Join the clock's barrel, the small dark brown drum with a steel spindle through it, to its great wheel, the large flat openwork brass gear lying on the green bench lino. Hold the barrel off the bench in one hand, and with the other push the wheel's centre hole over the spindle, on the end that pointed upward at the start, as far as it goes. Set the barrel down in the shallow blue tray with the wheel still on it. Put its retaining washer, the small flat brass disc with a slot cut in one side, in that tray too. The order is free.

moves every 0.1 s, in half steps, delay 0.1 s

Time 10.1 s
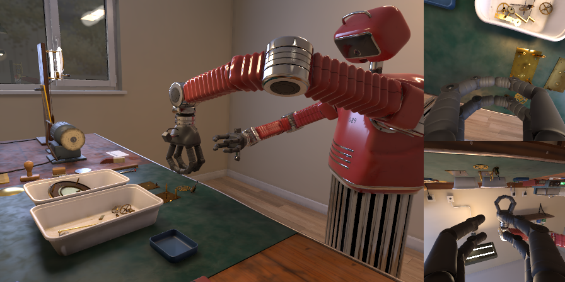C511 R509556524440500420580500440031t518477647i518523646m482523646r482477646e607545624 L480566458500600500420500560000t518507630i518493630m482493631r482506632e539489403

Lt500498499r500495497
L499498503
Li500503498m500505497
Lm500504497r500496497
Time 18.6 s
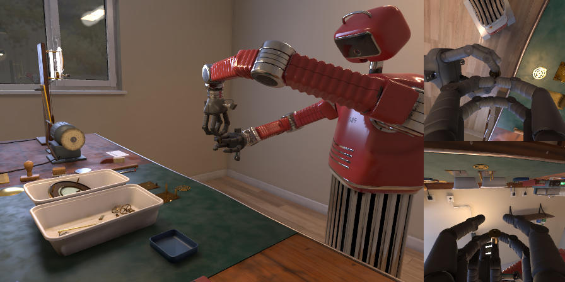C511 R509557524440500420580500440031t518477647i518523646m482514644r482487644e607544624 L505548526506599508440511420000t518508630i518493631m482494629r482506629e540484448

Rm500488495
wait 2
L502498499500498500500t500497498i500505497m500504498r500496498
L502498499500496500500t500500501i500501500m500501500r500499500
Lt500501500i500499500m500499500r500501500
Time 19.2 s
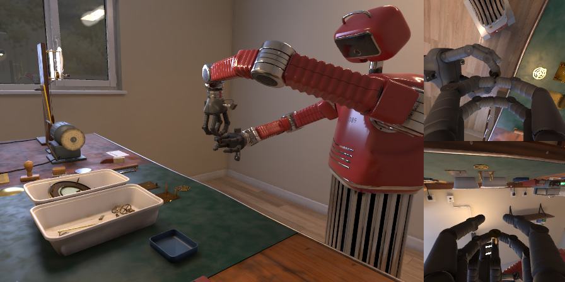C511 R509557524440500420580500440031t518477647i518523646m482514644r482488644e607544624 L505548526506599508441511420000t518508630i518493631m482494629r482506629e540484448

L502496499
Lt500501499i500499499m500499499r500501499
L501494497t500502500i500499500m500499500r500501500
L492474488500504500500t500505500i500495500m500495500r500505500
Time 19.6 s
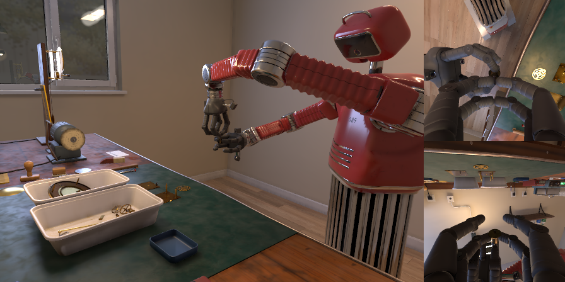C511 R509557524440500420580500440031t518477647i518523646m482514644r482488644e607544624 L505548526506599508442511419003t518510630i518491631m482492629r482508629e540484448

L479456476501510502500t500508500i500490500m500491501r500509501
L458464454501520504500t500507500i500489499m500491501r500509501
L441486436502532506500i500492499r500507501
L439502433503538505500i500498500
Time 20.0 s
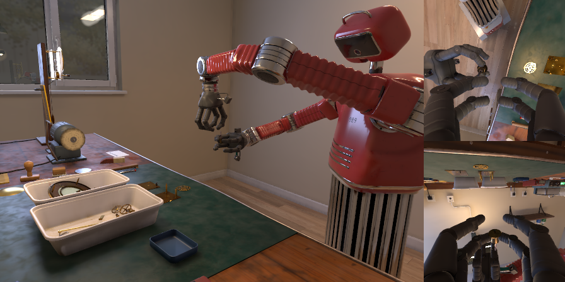C511 R510556524440500420580500440031t518477647i518523646m482514644r482488644e607544624 L496542517505600508430510429022t518518631i518480630m482483630r482517631e539483443

L442510438503538505500m500498500
L446516443502538506500
L451524446502538506500i500501500
L457536452502538506500
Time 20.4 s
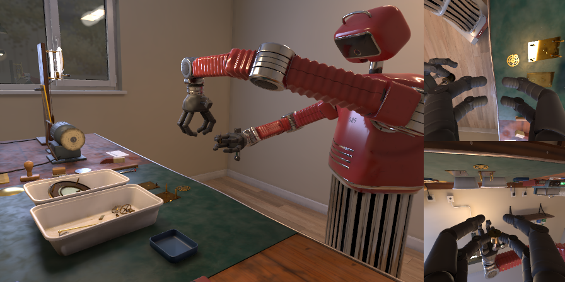C511 R509556524440500420580500440031t518477647i518523646m482514644r482488644e607544624 L484546504504599510413508452022t518519631i518481630m482481630r482519631e536488437

L466550461502538506500
L476562473502538506500
L483570483500538507500
L492576491500538507500
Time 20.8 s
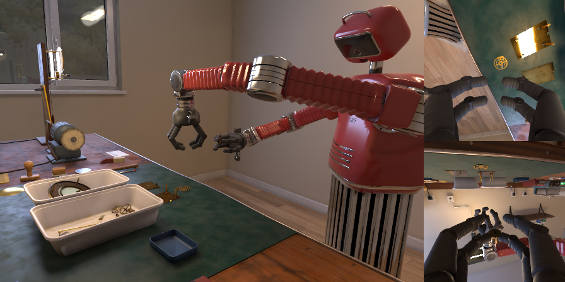C511 R509557524440500420580500440031t518477647i518523646m482514644r482488644e607544624 L478559498503599510403505478022t518519631i518481630m482481630r482519631e534496434

L497582495502538506500
L499582496502534506500
L499578496502530506500
L501560497501520504500
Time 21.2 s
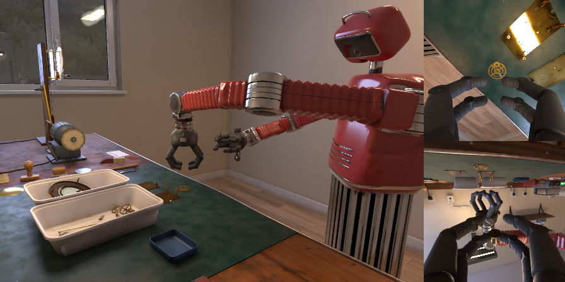C511 R509557524440500420580500440031t518477647i518523646m482514644r482488644e607544624 L477577497501599510400501504022t518519631i518481630m482481630r482519631e533506432

L502542499501510502500
L503520501501504502500
hold
hold
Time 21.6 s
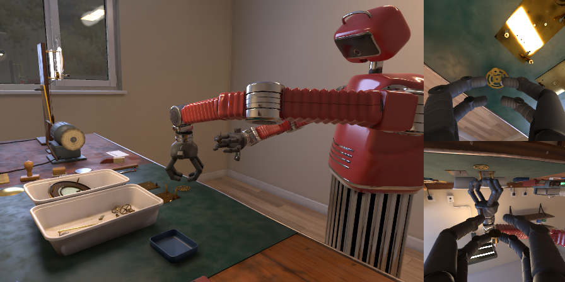C511 R509557524440500420580500440031t518477647i518523646m482514644r482488644e607544624 L477583497501599511400500509022t518519631i518481630m482481630r482519631e532509432

hold
hold
L501518502
L499538503
L499542503
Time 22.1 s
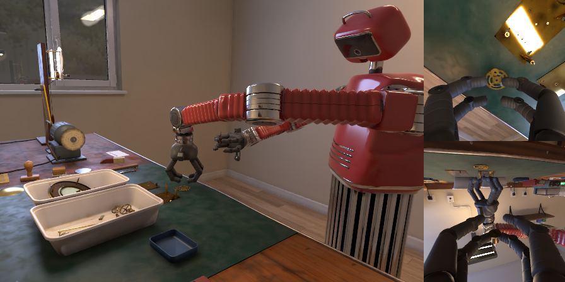C511 R509557524440500420580500440031t518477647i518523646m482514644r482488644e607545624 L477588497501599511400500509022t518519631i518481630m482481630r482519631e533512433

L501530502
L502514499
hold
L502500499
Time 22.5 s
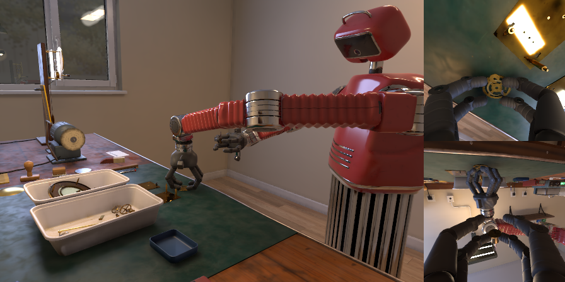C511 R509556524440500420580500440031t518477647i518523646m482514644r482488644e607544624 L477592497501599511400500509021t518518630i518481630m482481630r482519631e533514434

hold
hold
Lt500497501i500503501m500503501r500496500
Lt500496501i500504501m500505501r500495500
Li500505501m500505500r500495500
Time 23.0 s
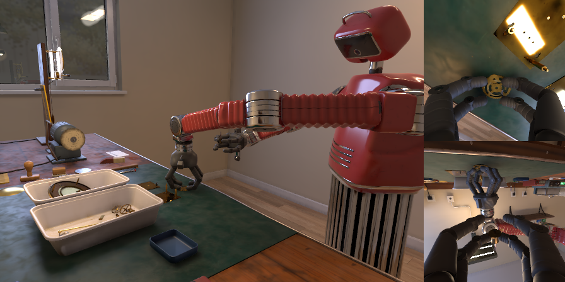C511 R509557524440500420580500440031t518477647i518523646m482514644r482488644e607545624 L477592497501599511400500509018t518517630i518482630m482483631r482517631e533514434

Lt500497500i500505500m500506499r500495499
Lt500497500i500505500m500506499r500495500
Li500505500m500505500r500495500
Lt500502500i500500501m500505500r500495500
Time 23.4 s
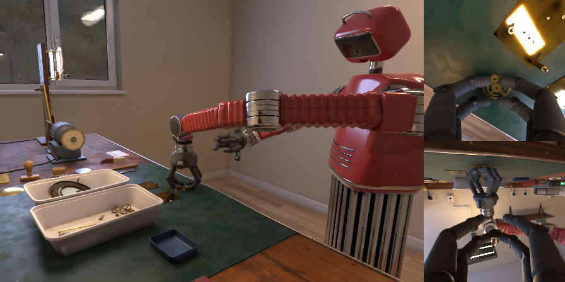C511 R509557524440500420580500440031t518477647i518523646m482514644r482488644e607545624 L477592497501599510400500509011t518514631i518487631m482490630r482511631e533514434

Lm500505500r500495500
Lt500499499i500501499m500501499r500499499
Lt500496499i500505498m500503498r500497498
Lt500495499i500506498m500504497r500496497
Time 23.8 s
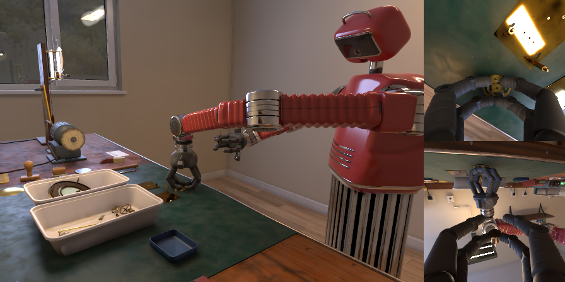C511 R509557524440500420580500440031t518477647i518523646m482514644r482488644e607545624 L477592497501599510400500509011t518514630i518487630m482493630r482507630e533514434

hold
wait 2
L502496499
L502488499
L502468499
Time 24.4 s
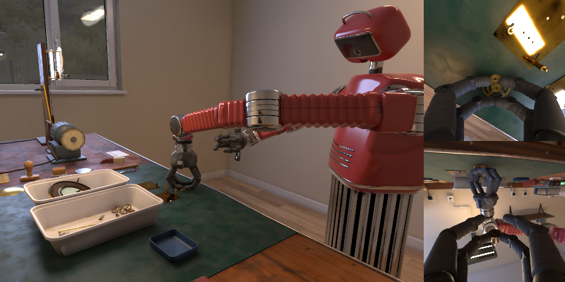C511 R509557524440500420580500440031t518477647i518523646m482514644r482488644e607545624 L476591497501599510400500509011t518514631i518487631m482494630r482506630e533514434

L503442498500500500500
L503418486498504501500
L503406466498510501500
L505416436498516501500
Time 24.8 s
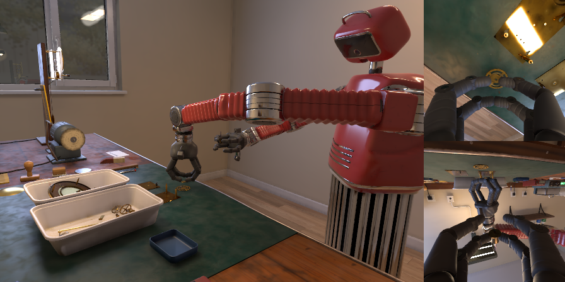C511 R509557524440500420580500440031t518477647i518523646m482514644r482488644e607544624 L477579495500600510401499511011t518514631i518487631m482494630r482506630e533505429

L506438411498520501500e508456419
L504462397498522501500
L503474388497524502500
L505486387496524501500
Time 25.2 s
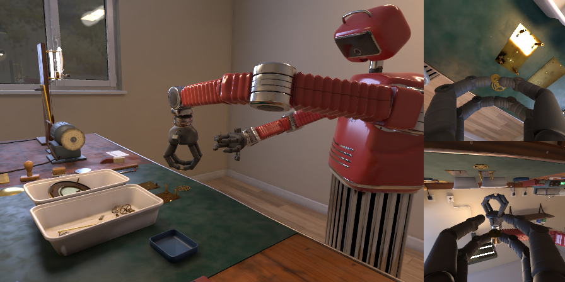C511 R509556524440500420580500440031t518477647i518523646m482514644r482488644e607544624 L477567476500600509403498525011t518514631i518487631m482494630r482506630e535498410

L506488386496526501500
L508494388496526501500
L506496386497526502500
L505498385497526502500
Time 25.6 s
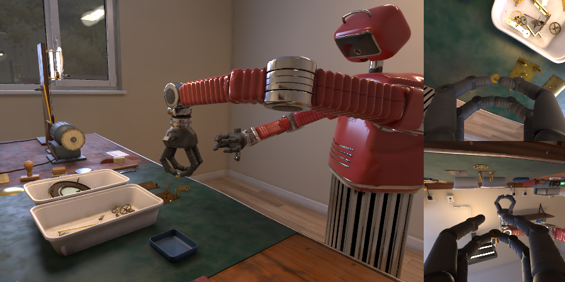C511 R509557524440500420580500440031t518477647i518523646m482514644r482488644e607544624 L478566451500600506410498543011t518514631i518487631m482494630r482506630e540498392

L505498387496526501500
L505500387496526501500e534498440
L506502389496526501500
L506506389496524501500
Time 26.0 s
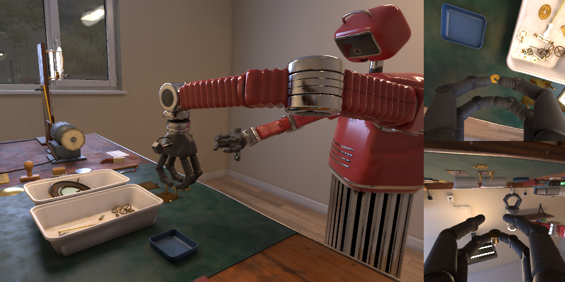C511 R509557524440500420580500440031t518477647i518523646m482514644r482488644e607545624 L479566427500600503420498560011t518514631i518487631m482494630r482506630e547498378

L504514390496522501500
L505530405496520501500
L503540423497518499500
L503544452497512499500
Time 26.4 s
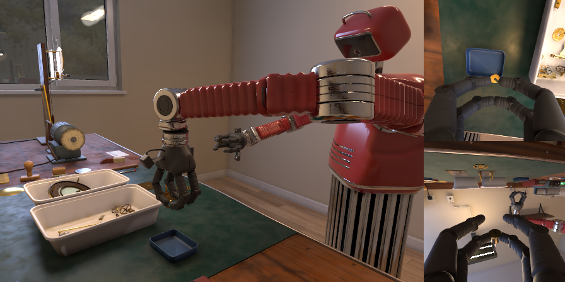C511 R509556524440500420580500440031t518477647i518523646m482514644r482488644e607544624 L479571405500600501431500572011t518514631i518487631m482494630r482506630e553502369

L502538479
L503520493
hold
hold
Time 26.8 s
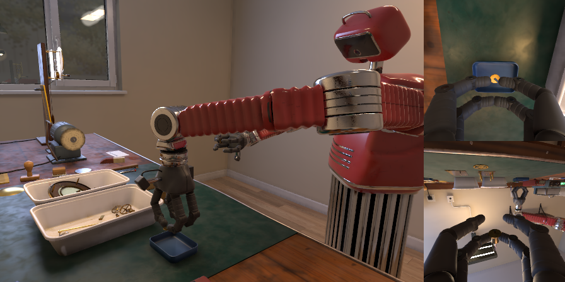C511 R509557524440500420580500440031t518477647i518523646m482514644r482488644e607545624 L479578400501600500434501575011t518514631i518487631m482494630r482506630e554505369

L501498502
hold
hold
hold
L500516500
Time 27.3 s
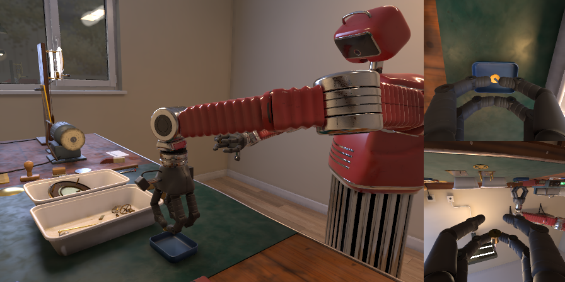C511 R509557524440500420580500440031t518477647i518523646m482514644r482488644e607545624 L479578400500600500433501575011t518514631i518487631m482494630r482506630e554505369

L500536500
L500548500
L500548500501502502500
L503536501
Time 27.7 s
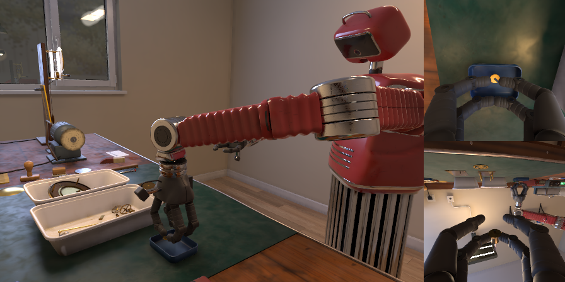C511 R509557524440500420580500440031t518477647i518523646m482514644r482488644e607545624 L479587400501600500434501575011t518514631i518487631m482494630r482506630e552509370

L503524501
hold
L500502500e499492503
Le499490503
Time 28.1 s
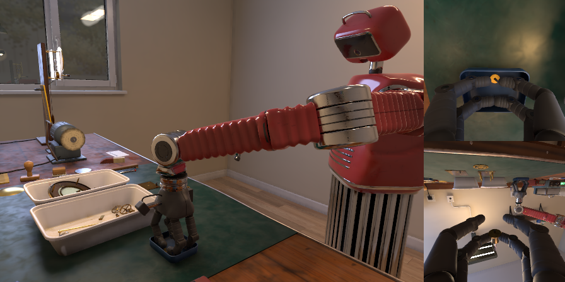C511 R509557524440500420580500440031t518477647i518523646m482514644r482488644e607544624 L479591401500600500434500575011t518514631i518487631m482494630r482506630e552510370

hold
hold
hold
L502498499500496500500t500498498i500503498m500502499r500498499
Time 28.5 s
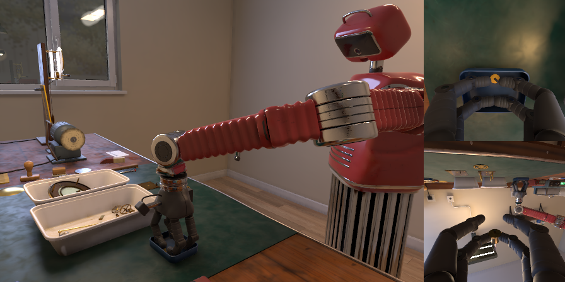C511 R509557524440500420580500440031t518477647i518523646m482514644r482488644e607544624 L479591401500600500434500575011t518514631i518487631m482494630r482506630e552509370

Lt500501500i500501500m500501500r500499500
Li500499500m500499500r500501500
L501496502t500501500
L501494502t500501500i500498500m500499499r500501499
L503488501500502500500t500502500i500497500m500498500r500502500
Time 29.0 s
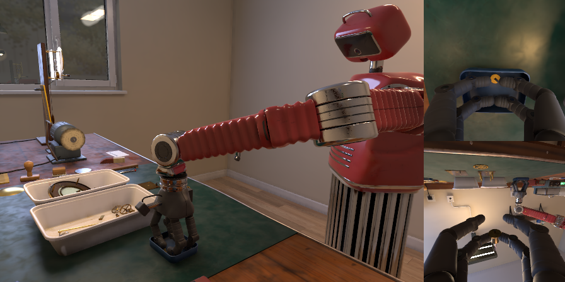C511 R509557524440500420580500440031t518477647i518523646m482514644r482488644e607544624 L479591401500600500433500574012t518515631i518487631m482493630r482508630e552509370

L502466499500504500500t500503500i500497500m500495500r500505500
L501442502500500500500t500501500i500499500m500493501r500507501
L500420522500494500500t500499500
L501408543500488500500
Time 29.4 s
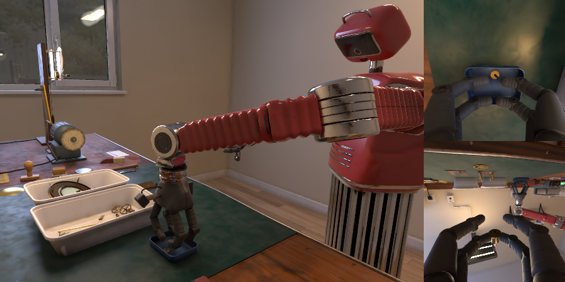C511 R509557524440500420580500440031t518477647i518523646m482514644r482488644e607544624 L479583401500600500433500574017t518517631i518484631m482487630r482513630e553505370

L498418572500482500500
L498440592500480500500
L498462606500478500500
L498476610500476500500
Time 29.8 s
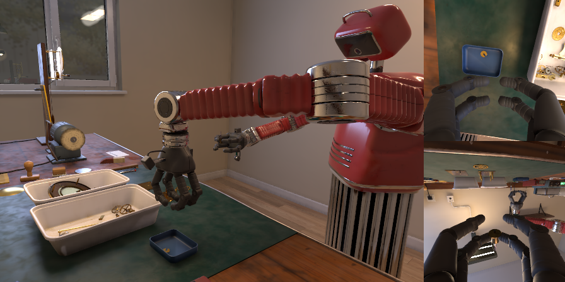C511 R509557524440500420580500440031t518477647i518523646m482514644r482488644e607544624 L478568417499600500424499565015t518515631i518484631m482485631r482515631e548499377

L498486613500476500500e463484567
L496490614500476500500
L496492614500476500500
L496494614502476499500
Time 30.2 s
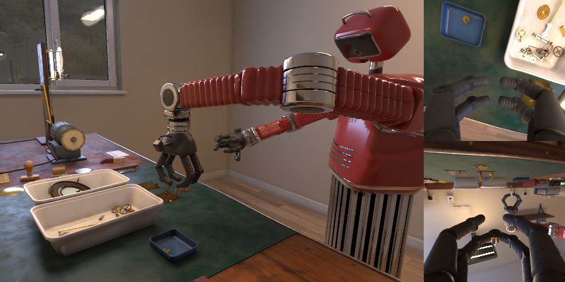C511 R509557524440500420580500440031t518477647i518523646m482514644r482488644e607545624 L477566442500600499413500550015t518515631i518484631m482485631r482515631e540497393

L497498612502476499500
L498502610500476500500
L498504613501476502500
L497508612501478502500
